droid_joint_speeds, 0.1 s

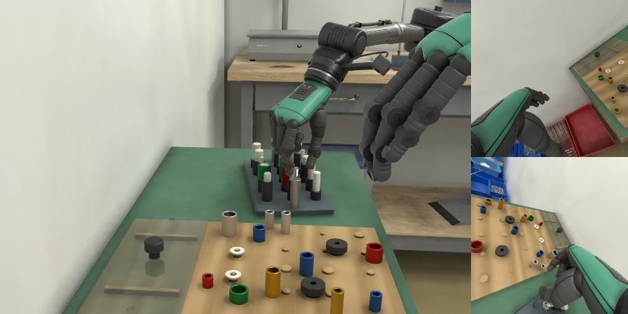R joints 128 67 -107 120 92 -55 15, 504 -167 931, -1 -1 -100, 78 63 -2, 19, tips 15 23 124, 15 70 126, 6 43 73, -10 40 66, -22 40 58. L joints 107 78 -51 122 88 -99 41, 440 295 1094, 0 1 -100, -100 1 0, 96, tips 15 12 123, 21 -106 124, 4 -106 125, -13 -107 122, -28 -104 102. Torso joints 161. Base. Camera 603 702 1227, 1 -95 -31, -100 -1 1

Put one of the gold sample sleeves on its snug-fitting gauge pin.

[-0.09, -0.61, 0.14, 0.02, -0.30, 0.01, 0.76, 0.81, 0.000, 0.000, 0.000, 0.000, 0.000, 0.000, 0.000, 0.000, 0.000, 0.000, 0.000, 0.000, 0.005, 0.000, 0.009, 0.00, 0.00, 0.00, 0.01, 0.01, 0.00, 0.01, 0.00, 0.000, 0.000, 0.000, 0.000, 0.000, 0.000, 0.000, 0.000, 0.000, 0.000, 0.000, 0.000, 0.000, 0.000, 0.000, 0.001, 0.000, 0.000, 0.00]
